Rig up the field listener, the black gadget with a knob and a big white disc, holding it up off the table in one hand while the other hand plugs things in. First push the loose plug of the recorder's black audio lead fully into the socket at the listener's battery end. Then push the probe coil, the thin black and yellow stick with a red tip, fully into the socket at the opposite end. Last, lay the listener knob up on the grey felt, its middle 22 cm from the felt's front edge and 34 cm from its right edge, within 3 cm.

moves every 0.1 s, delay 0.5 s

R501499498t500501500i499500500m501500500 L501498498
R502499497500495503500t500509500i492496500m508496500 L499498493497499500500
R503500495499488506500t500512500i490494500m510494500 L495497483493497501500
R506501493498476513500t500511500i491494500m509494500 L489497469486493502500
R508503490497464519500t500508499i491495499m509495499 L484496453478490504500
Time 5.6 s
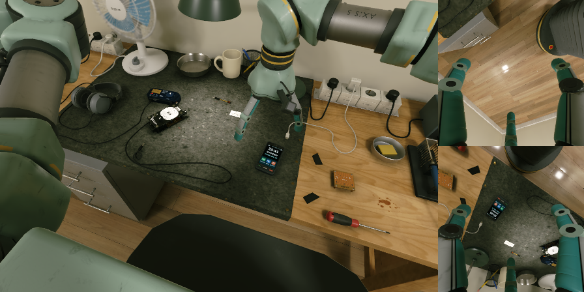C552 R527599350500600500406500533142t500418647i571541647m429541647e581537304 L374589314500600500594500467142t500582647i571459647m429459647e435544344

R511504488498456525500t500506500i491495500m509495500 L480493443473487505500
R512506487501451528500t500505500i491495500m509495500 L479489439469486506500
R512507487505450531500t500506500i490494500m510494500 L481482440468485506500
R512508488509450533500t500507500i490494500m510494500 L483474443468485507500
R512509488513451535500t500508500i490494500m510494500 L486467448468485508500
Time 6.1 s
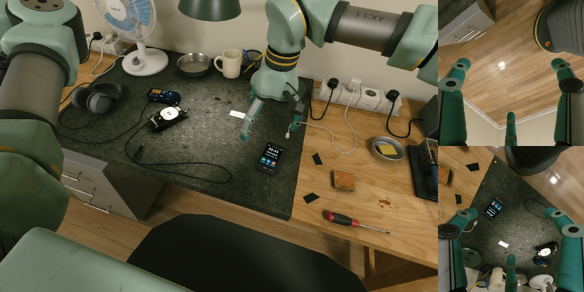C552 R528600348490600497402491515120t500432647i559534647m441534647e586540302 L372589307499599489596498472142t500582647i571459647m429459647e432547343

R512509488517453536500t500508500i491495500m509495500 L489461452468485509500
R512510488522456537500t500508500i496498500m504498500 L494456458468485510500
R512511488526459537500t500508500i497498500m504498500 L498450464468484511500e483526488
R512511487530462537500t500508500i498499500m502499500 L503446471467484512500e486523489
R512511487534466537500t500502500i493496499m507496499 L507442478467484512500
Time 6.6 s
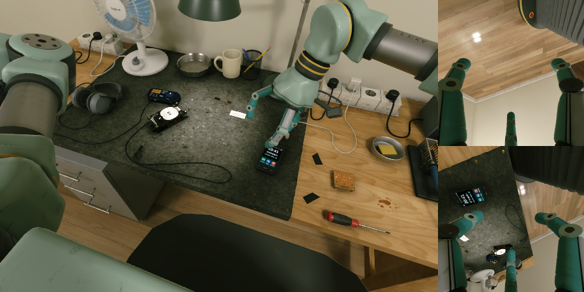C552 R531603344458590486422457455091t500442647i544526647m456526647e600551297 L364582284497587450600498491142t500582647i571459647m429459647e422562340

R512511487538470536500t500513498i480488495m519489495 L512441486467484513500
R512511487541474536500t500505499i495497499m505497499 L517439494467484513500
R512511486545478534500t500501500i506503501m494503501 L523439503468483514500
R512511485548482533500 L528441511468483514500
R511511485551486530500 L534443520468482515500
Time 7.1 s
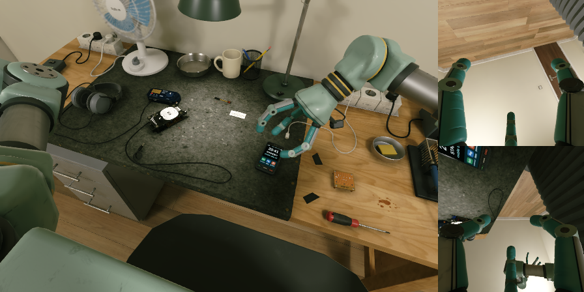C552 R534606340429568481481456412073t500453647i538522647m462522647e609568288 L363564271501559419599512510142t500582647i571459647m429459647e415571335

R511511485553490528500i503502500 L540447527468482516500
R511511485554495524500 L545453535468481516500e506515497
R511512485555499521500 L548461541470481517500e508515498
R511511485556502517500 L551469547472481517500e510514499
R511511485557505514500 L553476550473482517500e510514499
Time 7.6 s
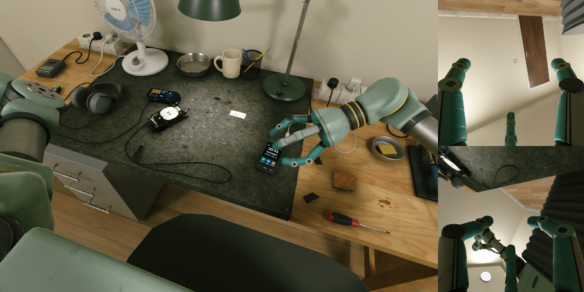C552 R538610335410541488518512402070t500456646i537521647m463521647e615585276 L371541271513523403591536520142t500582647i571459647m429459647e411578331

R510511485558509510500 L554485552475482517500e512515499
R510511485557512506500 L554494553478482517500
R509510486552513503500 L554503554480482517500
R508507488543511500500 L554509554482483518500
R505505491530508500500 L554516553484483518500
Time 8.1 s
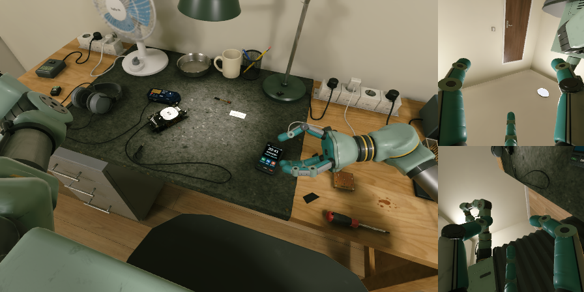C552 R542614330401515508507581441072t500456646i538522646m462522647e617602259 L392524289537488408574565521142t500582647i571459647m429459647e413584330

R503502495518505500500 L552523552486484518500e491521484
L551529550488484519500e472523472
L549534548489485519500e455518463
R500499498 L548539545491486520500e445510458
L546544543493486520500e444498460
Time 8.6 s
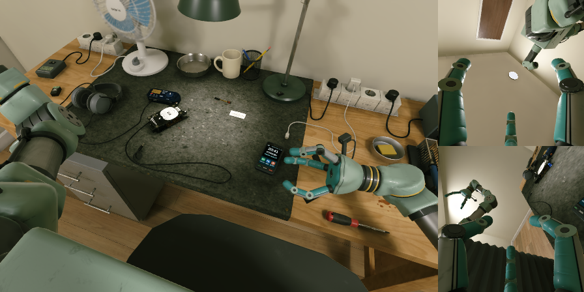C552 R544617327403502526500600493072t500456646i538522646m462522647e615614242 L410526308557477421555582516142t500582647i571459647m429459647e416590329

L545549540495487520500e447488465
L543553539497488521500e459484475
L541557537499489521500
L539559535500490522500
L537561533502491522500
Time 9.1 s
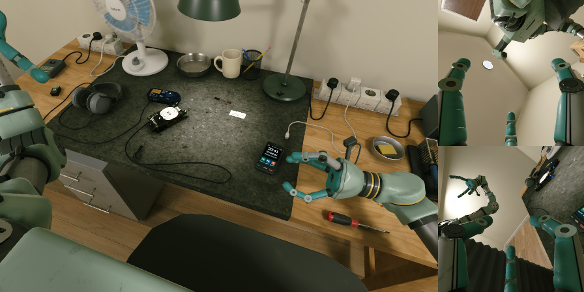C552 R545617327404500528500600500072t500456646i538522646m462522647e614615240 L429538328575483437531595511142t500582647i571459647m429459647e403596317

L534562530503492523500
L532564529505493524500
L530565528506494524500
L527567527508496525500
L524568526511498526500e513494516
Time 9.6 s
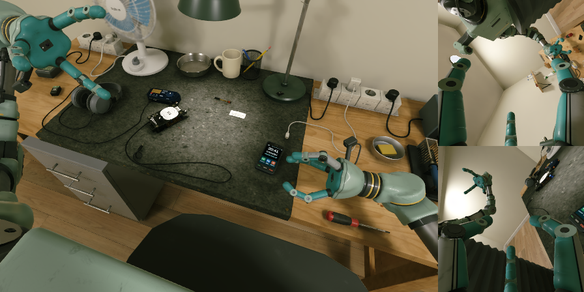C552 R545617327404500528500600500072t500456646i538522646m462522647e614615241 L445559343585503448503599510142t500582647i571459647m429459647e392591312

L521568526513500527500e516494517
L519567526515501528500
L516563527516503528500
L511557527518505528500
L506551528519507527500
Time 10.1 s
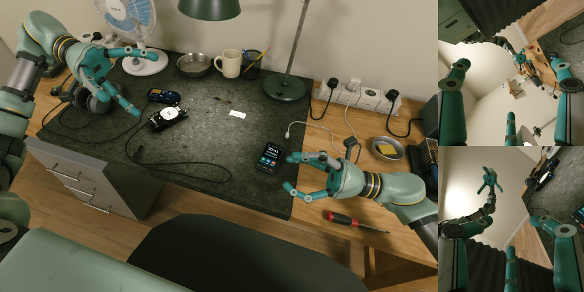C552 R545617327404500528500600500072t500456646i538522646m462522647e614615241 L456585354583532455472595517142t500582647i571459647m429459647e394589315

L503546528520508527500
L501540530520509526500
L500533531521510526500
L497524534521512526500
L496516536522513526500
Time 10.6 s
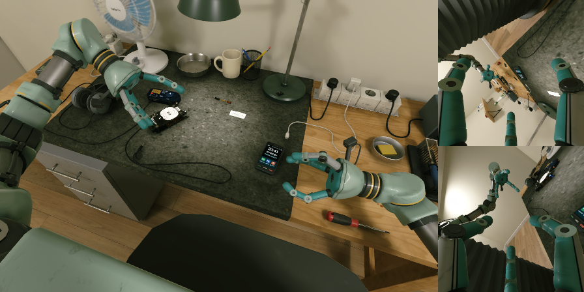C552 R545618327404500528500600500072t500456646i538522646m462522647e614615240 L461610365564567462444574536142t500582647i571459647m429459647e400586322

L494509538522514525500
L493505539522515525500e523477520
L493502536520514523500e520476518
L494501531517512519500e516478514
L496500521512508514500e512484510
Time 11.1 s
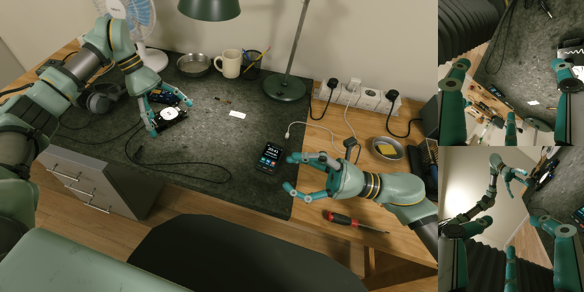C552 R545618326404500528500600500072t500456646i538522646m462522647e614615240 L460624377533591476431540560142t500582647i571459647m429459647e408581329

L498500512e508490506
L499499505504502504500
hold
hold
hold
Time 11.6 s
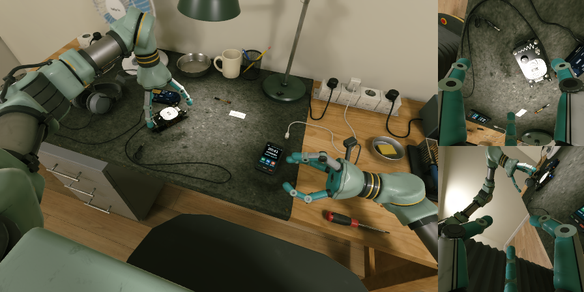C552 R545618326404500528500600500072t500456646i538522646m462522647e614615240 L456627391502600498437503578142t500582647i571459647m429459647e414572335

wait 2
L500498498
R500498498 L500498497
hold
L500498497
hold
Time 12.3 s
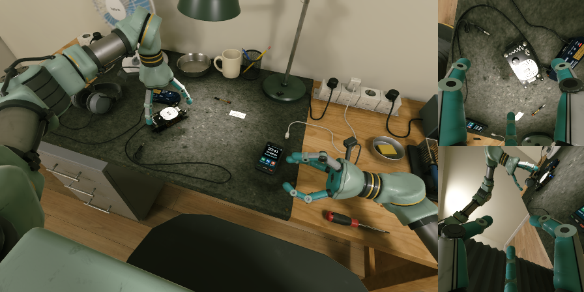C552 R545618326404500528500600500072t500456646i538522646m462522647e614615240 L456627393500600500438500578142t500582647i571459647m429459647e414571335

hold
R500498499
hold
L500500500t500495500i496503500m504503500
L499509505t500488500i489506500m511506500
L498520511t500488500i490506500m510506500
L497535516t500490500i491505500m510505500
L497545519t500494500i491505500m510505500e526517505
L497550514t500495500i490505500m510506500e525520503
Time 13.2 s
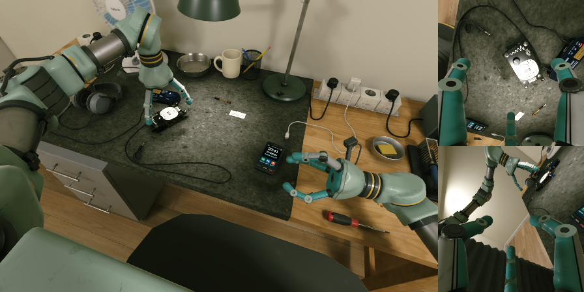C552 R545617326404500528500600500072t500456646i538522646m462522647e614615240 L456626392500600500438500578142t500581647i570460647m430460647e414571335

L498548508t500495500i490505500m509506500e521520501
L499541502t500494500i490506500m509506500
L500531500t500493500i490506500m510506500
L500519499t500492500i491506500m509505500
Lt500491500i496503500m504502500
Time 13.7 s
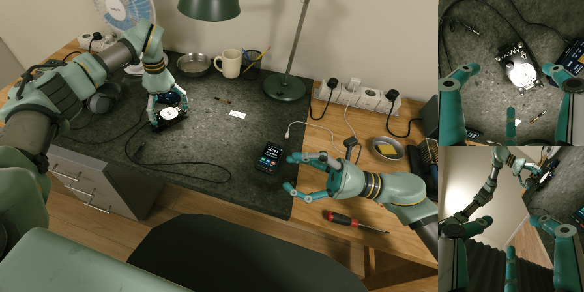C552 R545617326404500528500600500072t500456646i538522646m462522647e614615240 L455639398500600499438501578110t500565647i554469647m447469647e420576337

Lt500491500i497502500m503502500
Lt500492500
Lt500499500i492504499m507504499
Lt500486497i476514493m524514493
Lt500474494i464521485m536521485
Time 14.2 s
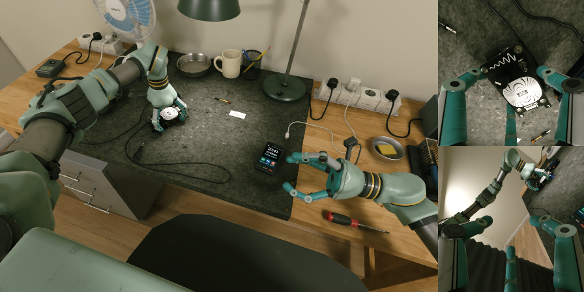C552 R544617326404500528500600500072t500456646i538522646m462522647e614615240 L455651399500600500438500578083t500554647i541476647m459476647e424581336

Lt500477495i472517488m528517488
Li489511497m514516494
Lt500486498i501508502m498506502
Lt500490499i508505504m492504504
Lt500492500i510504504m491503504
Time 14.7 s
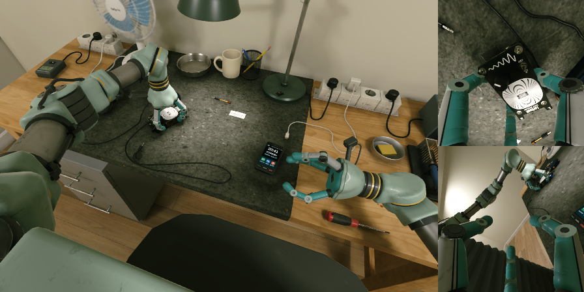C552 R545617326404500528500600500072t500456646i538522646m462522647e614615240 L455651399500600500438500578056t500547646i523483643m475480644e424582336

Lt500494500i512503504m489502504
Lt500495500i512502504m488502504
Lt500495500m488500504
Lt500496500i506502501m488498504
Lt500496500i506502501
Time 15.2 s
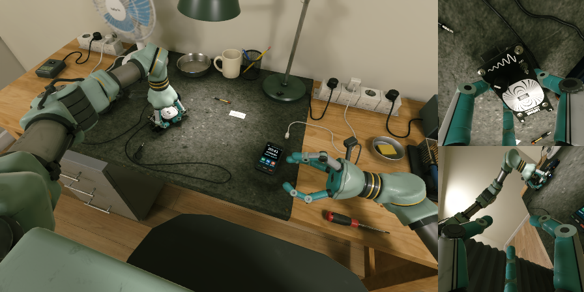C552 R545617326404500528500600500072t500456646i538522646m462522647e614615240 L455651399500600500438500578047t500548646i516483642m484483641e424582336

Lt500497499m492499502
Lt500497500i505502500m494501501
Li503501500
Lt500498500
hold
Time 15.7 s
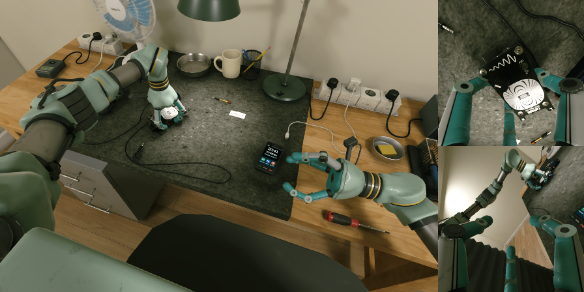C552 R545617326404500528500600500072t500456646i538522646m462522647e614615240 L455651399500600500438500578060t500550647i526480646m475481645e424581336

Lt500497500i502502500
hold
hold
hold
hold
Lm498501500
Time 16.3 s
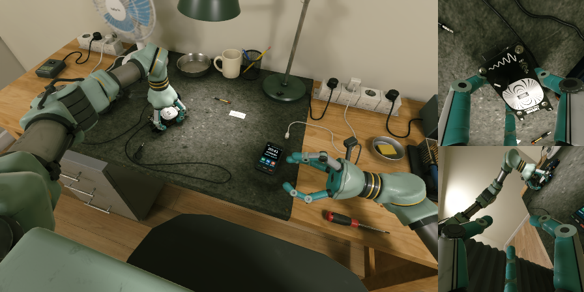C552 R545617326404500528500600500072t500456646i538522646m462522647e614615240 L455651399500600500438500578065t500550647i530480646m470480646e424582336

L500497499
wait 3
L500491498
L500482498
L502470497500499500500
L505460493500498500500
L515455484500495500500
L526453473500493500500
L538454463500490500500
L544456456500488500500
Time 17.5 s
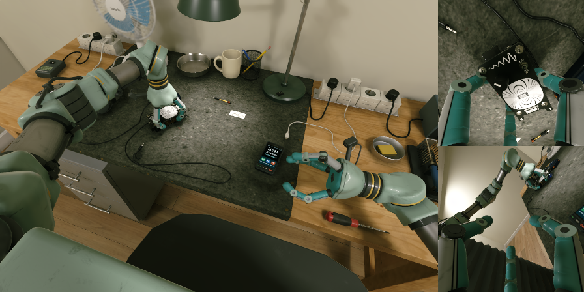C552 R544617326404500528500600500072t500456646i538522646m462522647e614615240 L455648399500600500438500578066t500550647i530480646m469480646e423580336

L549461451500487500500
L551467448500486500500e508490506
L554475446499486500500e515495507
L556480445499486500500e522496509
L557485443499486500500e528498510
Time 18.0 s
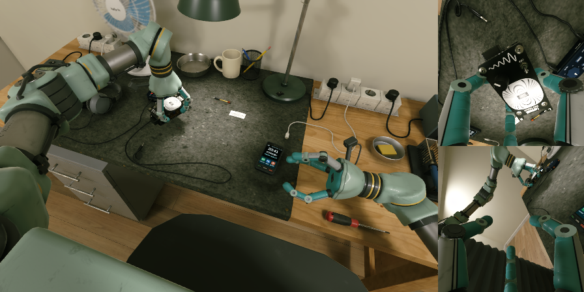C552 R545617326404500528500600500072t500456646i538522646m462522647e614615240 L466630388500600500429500571066t500550647i530480646m469480646e418574336

L557487443499486500500e532500510
L557487443500486500500e536497511
L557488443500486500500e542498511
L557487443500486500500e547496511
L557488443499486500500e551498509
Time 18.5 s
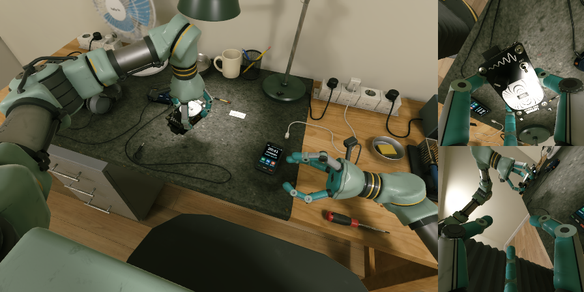C552 R545617326404500528500600500072t500456646i538522646m462522647e614615240 L486622369500600500418500557066t500550647i530480646m469480646e422571338

L557487444499486499500e555494508
L555488444499486500500e556493506
L548489452500488500500
L538491461500491500500
L524494474500494500500
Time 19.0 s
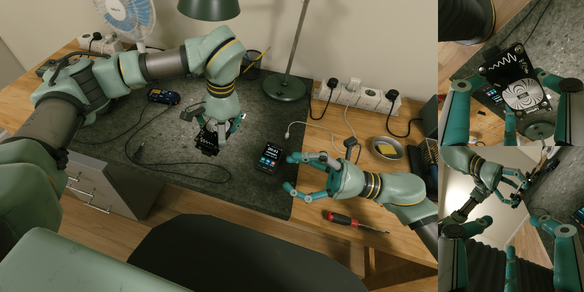C552 R544617326404500528500600500072t500456646i538522646m462522647e614615240 L508618348500600501409499541066t500550647i531480646m469480646e437570342

hold
L504497494
hold
L500498499500500499500
hold
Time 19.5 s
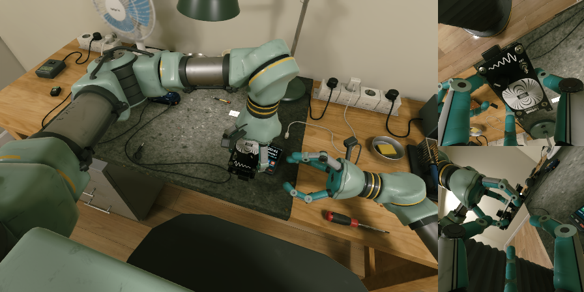C553 R543618325404500528500600500072t500456646i538522646m462522647e612616239 L522616332499600500404499529066t500550647i531480646m469480646e454569343

hold
R494499501 L499498499499500500500
R487499503 L499499500
R477499506 L499499500498500500500
R468499508 L500499501498499499500
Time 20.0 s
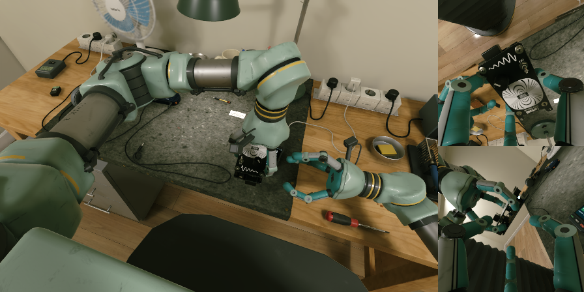C553 R543618325404500528500600500072t500456646i538522646m462522647e613616239 L523616331500600500404500528066t500550647i531480646m469480646e455570343

R462499510
R460499511500500499500
R461499511
R464499510
R470498508
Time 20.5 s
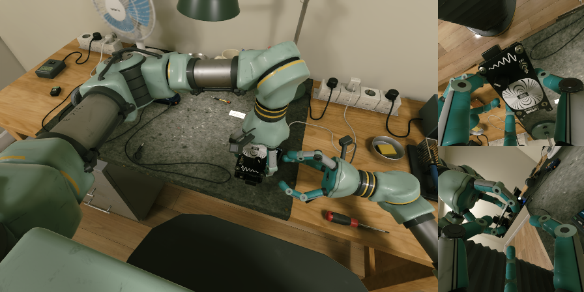C553 R538618327404500528500600500072t500456646i538522646m462522647e610617242 L523616331500600499404500528066t500550647i531480646m469480646e455570343

R475497506
R482495504
R488495502
hold
hold
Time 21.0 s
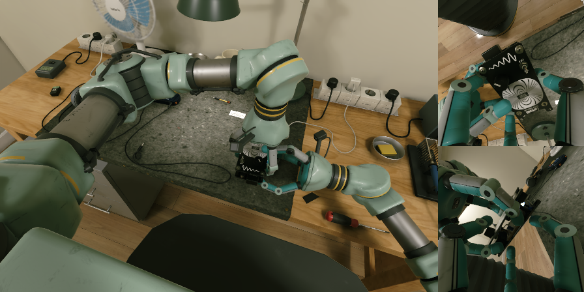C553 R524618331404500528500600500072t500456646i538522646m462522647e604620248 L524616331501600498404501527066t500550647i531480646m469480646e455570342

R498497499
hold
hold
hold
hold
